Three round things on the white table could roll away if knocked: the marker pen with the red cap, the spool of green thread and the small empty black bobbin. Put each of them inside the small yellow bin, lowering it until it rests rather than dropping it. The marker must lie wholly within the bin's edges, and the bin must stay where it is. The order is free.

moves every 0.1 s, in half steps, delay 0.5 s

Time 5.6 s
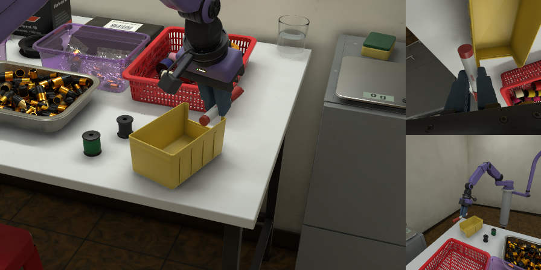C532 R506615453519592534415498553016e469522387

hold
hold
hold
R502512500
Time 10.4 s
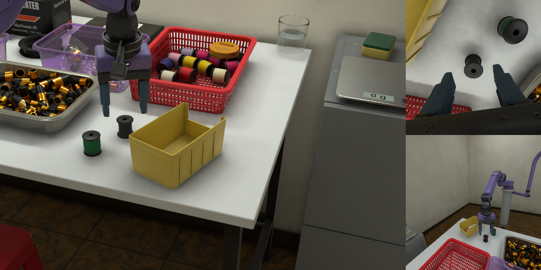C532 R467630476497599511403500476060e451545411

R499538504
R499536504
R499528504
R502518502
R500510502
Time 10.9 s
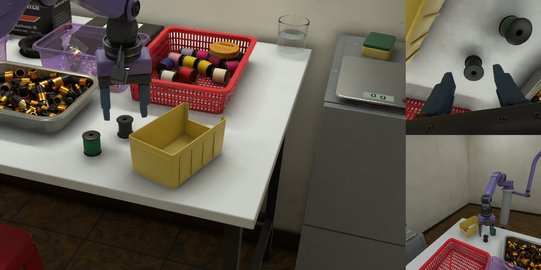C532 R467634476497599511403500476060e451549412

hold
R500502500
R500502500500500500460
R500500500500500500460
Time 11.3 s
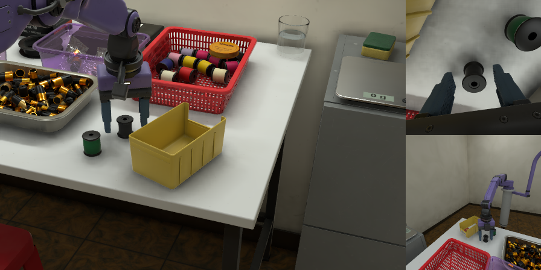C532 R467640477497599511403500477060e450554413

R500500500500500500460
hold
hold
R500500500500500500464
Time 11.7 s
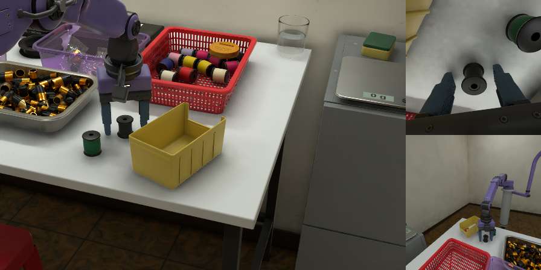C532 R467641477497599511403500476060e450556413

hold
hold
hold
hold
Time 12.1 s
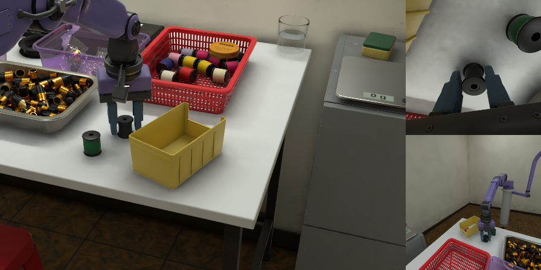C532 R467641477497599511403500476032e450556413

hold
R500488500
R500472500
R500450500
R500430498
R507414497500498500500e507442485
R516412491500496500500
R540432479500488500500
R565458467500480500500
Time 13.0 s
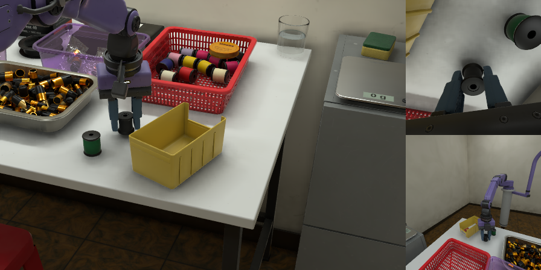C532 R467637477497599511403500477032e450550412

R580484459500472500500
R581504457500466500500
R572512462500464500500
R556514471500464498500
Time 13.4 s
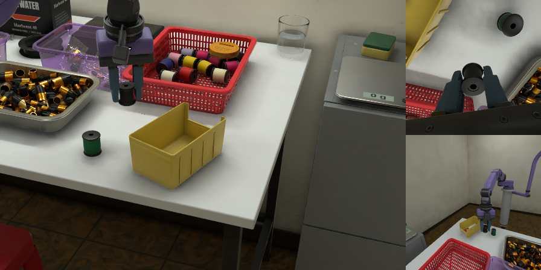C532 R469620476497599511403500475032e451540409

R538510480500470498500
R522506488500478498500
R511502496500488498500
hold
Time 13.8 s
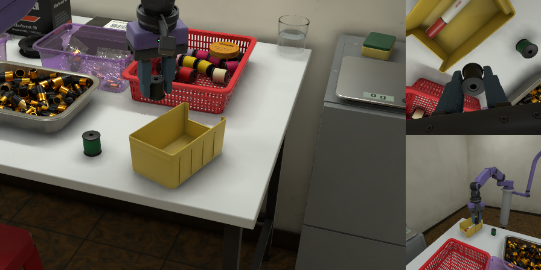C532 R487616467495599511412500452032e464538402

hold
R498510500500500500500
R498524500
R500540500
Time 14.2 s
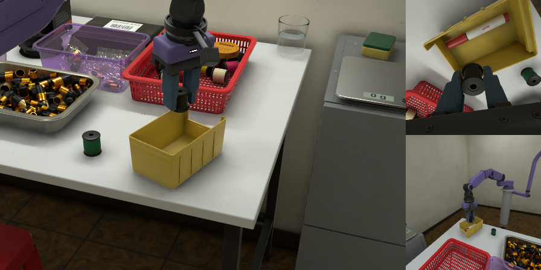C532 R494618463494599510424502435032e467541401

R500552500
R500556500
R500552502
R502544500
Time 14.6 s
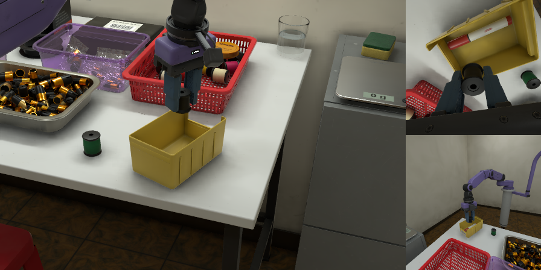C532 R495618463494599510424502435032e467541401

R500536502
R500530500
R498522500
R500514500
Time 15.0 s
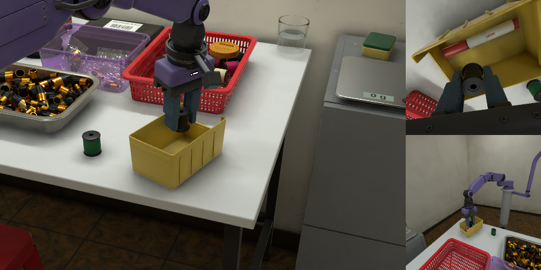C532 R494629463494599510424502435032e467548402

R500510500
hold
hold
R500502500500500500510
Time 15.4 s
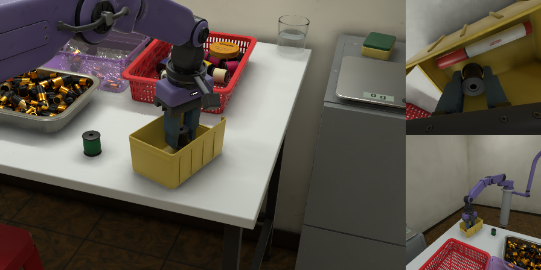C532 R494638463494599510424502435032e467555403

R500502500500500500507
hold
hold
hold
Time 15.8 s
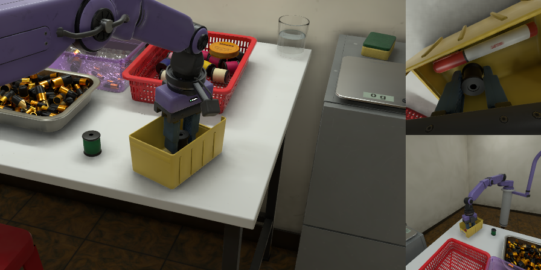C532 R494640463494599510424502435032e466557403

hold
R500486500
R500466500e503480494
R502440500e504458490
R498418500
R480408499498498500500
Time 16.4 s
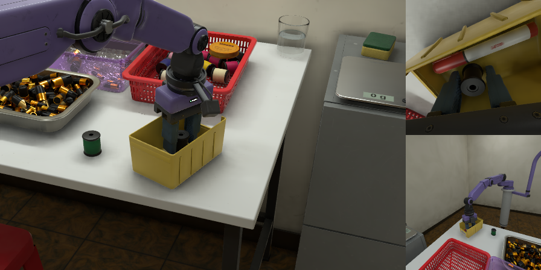C532 R494640463494599510424502435039e466558403

R460412497496496499521
R432440496496492497500
R408472492494488497500
R394492491493486495500
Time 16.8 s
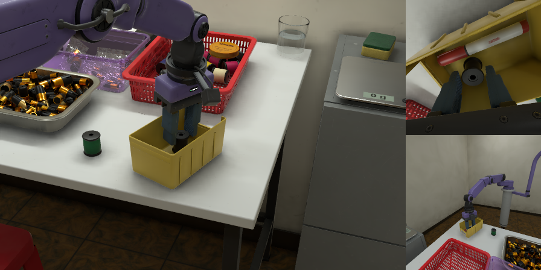C532 R495633463494599510424502435039e467552402

R396502492491486494500
R399518494493486495500e444492508
R410536494495488495500
R442556496496494497500
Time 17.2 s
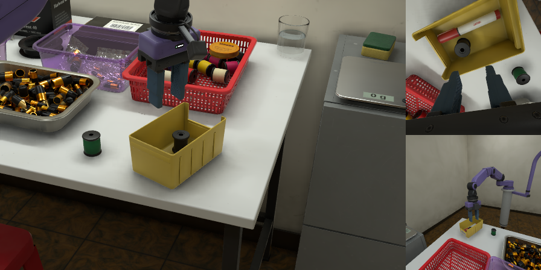C532 R483614462495600507427502431039e459531400

R472564499498498500500
R490552500
R496532499
R500514500
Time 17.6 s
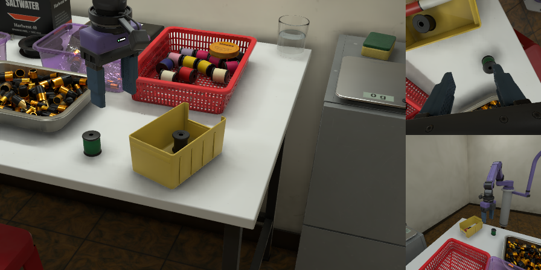C532 R460617461499600502435501424060e447528402

hold
hold
hold
R502512498
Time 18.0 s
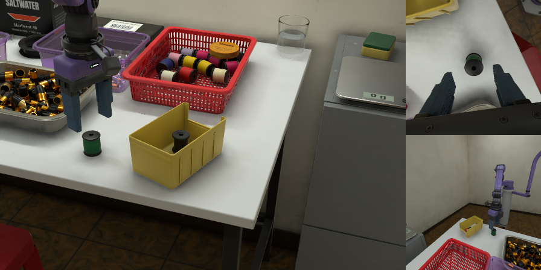C532 R454628460500600500437500423060e445534405

R502524498
R500536500
R500542502
R500538500
R500530500
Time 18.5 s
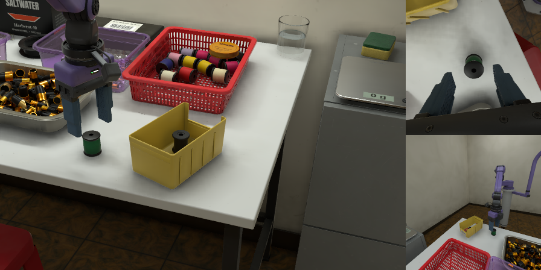C532 R454630460500600500436500423060e445535405

R500520500
R500512500
hold
hold
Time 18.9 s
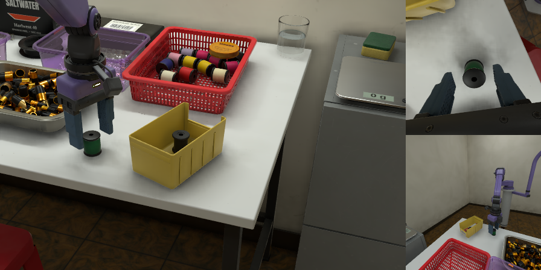C532 R454638460500600500436500423060e445541407

R498500500500498500460
R500500500500498500460
R500500500500500500460
R500500500500500500460
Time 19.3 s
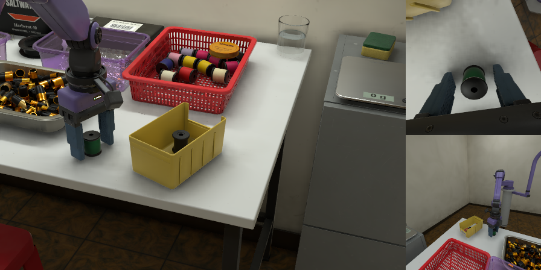C532 R454642460500600500436500423060e445543408

R500500500500500500490
R500500500500500500490
R500500500500500500490
hold
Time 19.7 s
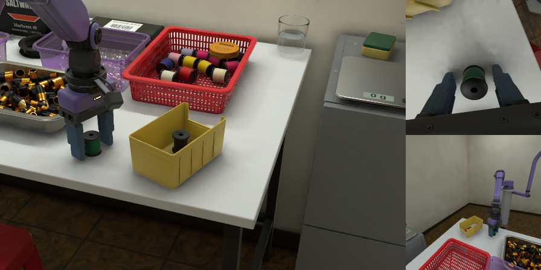C532 R454642460500600500437500422042e445543408

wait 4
R500488500
R500472500
R500448500
R500426498
R509412497
R519410495
R549432486e527466472
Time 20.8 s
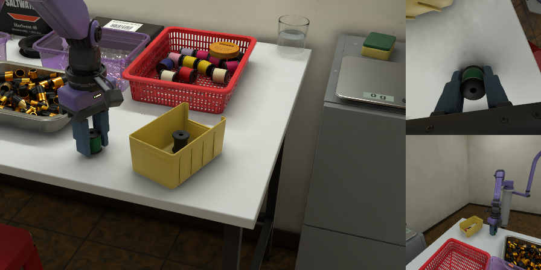C532 R454639460500600500437500422033e445541407

R577460479500498500500
R592488476500496500500
R592506476498494500500
R581514480
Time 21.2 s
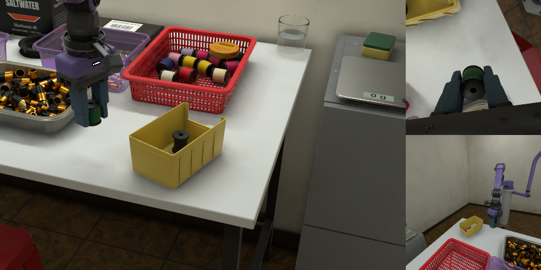C532 R456620460500600501437501422033e446528403

R566514485500496500500
R545510488
R526504492500496498500
R513502498
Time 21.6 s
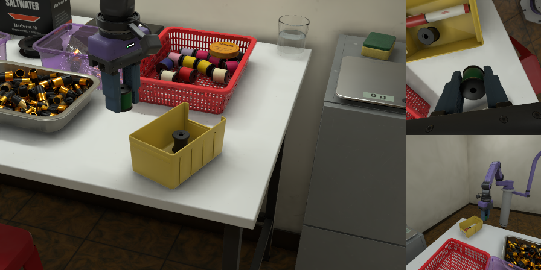C532 R472616455500600500439500421033e453526399

R504500499500500500500
R500500500
hold
R500502500
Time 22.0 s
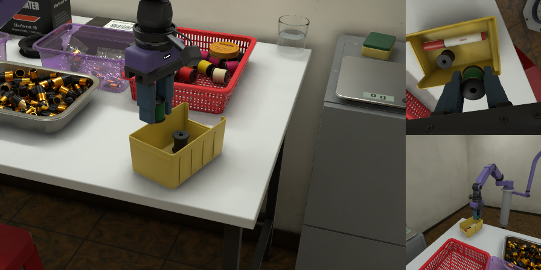C532 R485618452500600500441500419033e461530397

R500512500
R500524498
R500540498
R502552500
R502556500
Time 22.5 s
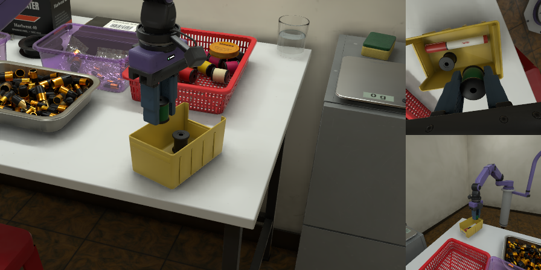C532 R486618452500600500442500419033e462530396

R500552500
R500544500
R500538500
R500530500
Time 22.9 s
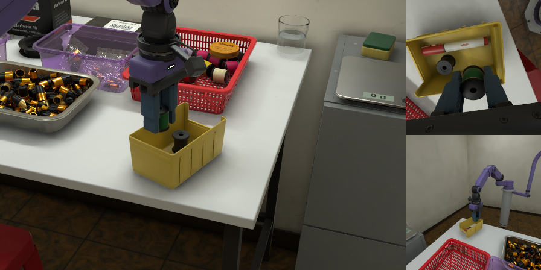C532 R486624451500600500442500419033e463533397

R500524502
R500516500
R500508500
hold
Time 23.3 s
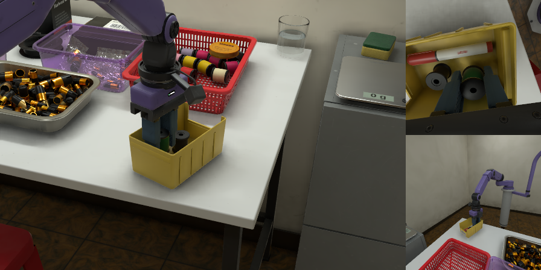C532 R486635451500600500442500419033e463541400

hold
R500502498500500500510
R500502498500500500507
hold
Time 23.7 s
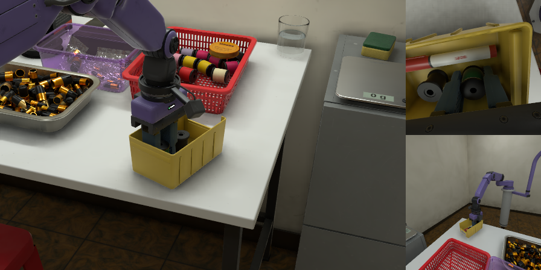C532 R486641451500600500442500419033e463546401

hold
hold
hold
R500500502
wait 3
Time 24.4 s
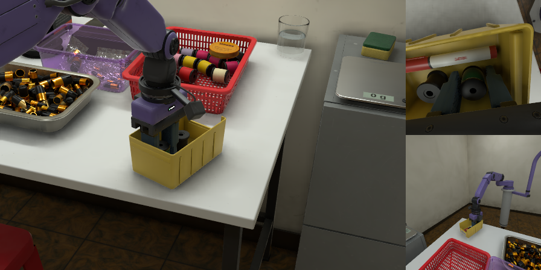C532 R486641451500600500442500419040e463546400

R500488500
R500472500
R500448500e498466487
R500426500
R498410498
R497404495
R489406482
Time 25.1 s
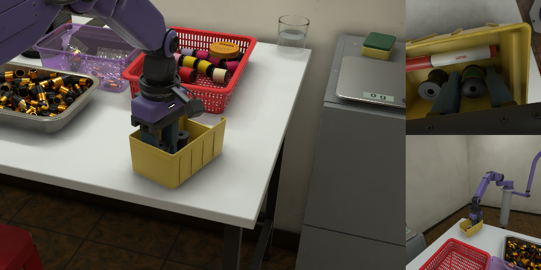C532 R486639451500600500442500419040e463545400

R478410466500500500540
R470422450500500500540
R464438441500500502540
R463452443498500502540
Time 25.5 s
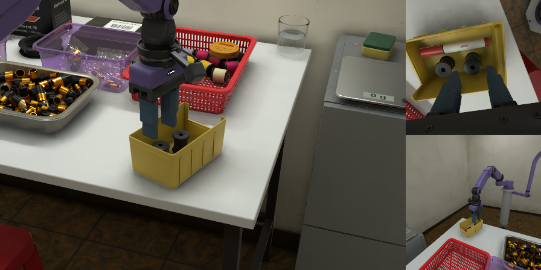C532 R486622451500600500442501419040e463534397

R468466452498500500518
R478478466
R488488478
R495494491
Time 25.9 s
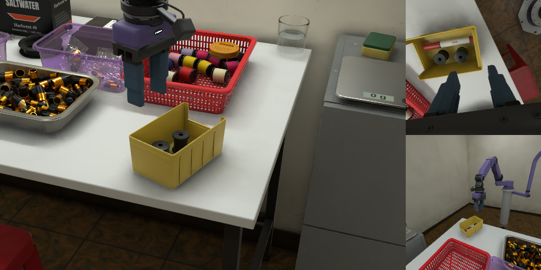C532 R479602441500600501442501419076e458512385

R498498498
hold
hold
hold
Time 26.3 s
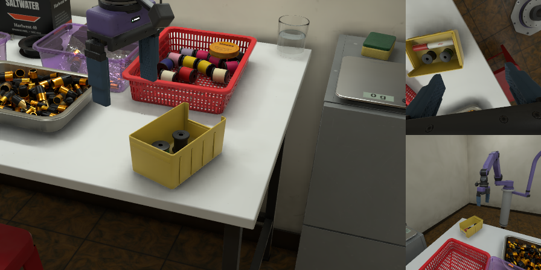C532 R474596433501600500442501419094e455504379

hold
hold
hold
hold
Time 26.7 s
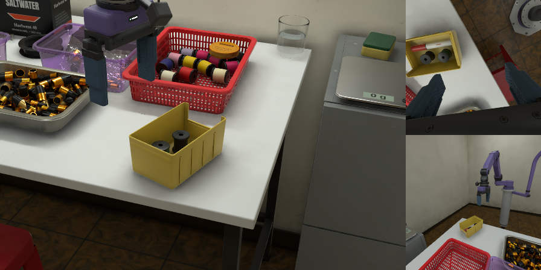C532 R474596432500600500442500419094e455503378

hold
hold
hold
hold
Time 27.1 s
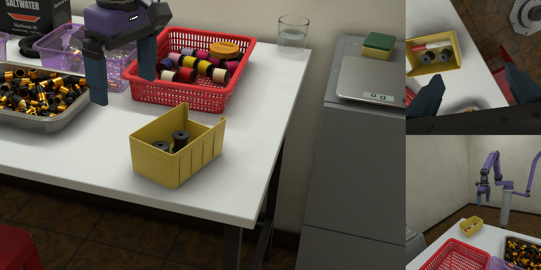C532 R474596432500600500442500419094e455503378

hold
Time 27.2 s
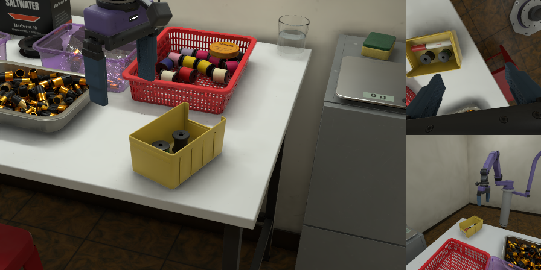C532 R474596432500600500442500419094e455503378

hold
hold
hold
hold
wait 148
done
